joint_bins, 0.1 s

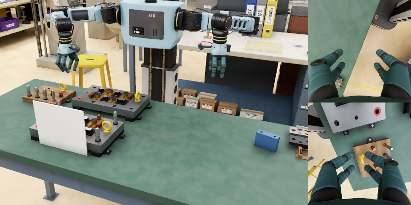R joints 72 75 -71 121 -93 93 -122, 406 -298 156, 1 1 -100, 97 -23 1, 24, tips 19 -20 131, 19 20 131, -19 20 131, -19 -20 131. L joints 100 108 -87 129 -84 102 -139, 302 419 215, 0 0 -100, -95 -33 0, 75, tips 18 45 131, 19 -45 131, -19 -45 132, -19 44 131. Torso joints 741. Base. Camera 1655 651 717, -84 -33 -44, -37 93 1

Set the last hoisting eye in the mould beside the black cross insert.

121 130 124 125 122 119 114 57 128 128 128 128 128 128 128 128 128 128 128 128 128 128 128 128 128 128 128 170 128 128 128 128 128 128 128 128 128 128 128 128 128 128 128 128
